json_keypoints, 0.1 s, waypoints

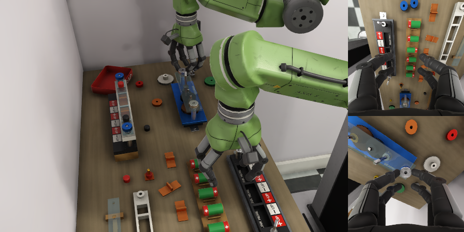R 410 -306 90, 0 0 -100, 56 -83 0, 21, tips 18 -19 147, 18 19 147, -18 19 146, -18 -18 146. L 421 166 151, -1 0 -100, 100 1 -1, 56, tips 18 36 147, 18 -36 147, -18 -36 147, -18 36 147. Base. Camera 587 585 683, -11 -74 -66, -98 17 -3
{"right": {"points": [409.6, -306.1, 209.8, 398.1, -288.6, 89.8, 421.2, -323.0, 89.8], "thumb": [18.2, -18.8, 147.0], "index": [18.4, 18.6, 147.2], "middle": [-18.4, 18.6, 146.3], "ring": [-18.4, -17.8, 146.5]}, "left": {"points": [421.4, 165.8, 270.5, 458.6, 165.8, 150.3, 383.0, 165.4, 150.7], "thumb": [18.4, 35.7, 146.7], "index": [18.4, -35.9, 146.9], "middle": [-18.4, -35.9, 146.9], "ring": [-18.4, 35.9, 146.8]}, "base": [0.0, 0.0, 0.000]}

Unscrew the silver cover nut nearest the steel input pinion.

{"right": {"points": [410.9, -306.7, 209.2, 403.4, -296.6, 89.3, 418.1, -316.3, 89.2], "thumb": [18.5, -8.6, 143.0], "index": [18.4, 4.4, 141.8], "middle": [-18.4, 6.8, 141.7], "ring": [-18.4, -5.4, 141.9]}, "left": {"points": [421.4, 165.6, 270.6, 458.9, 165.6, 150.4, 382.6, 165.2, 150.8], "thumb": [18.4, 36.4, 146.9], "index": [18.4, -36.4, 146.9], "middle": [-18.4, -36.4, 146.9], "ring": [-18.4, 36.5, 146.9]}, "base": [-0.7, 0.3, 0.000]}
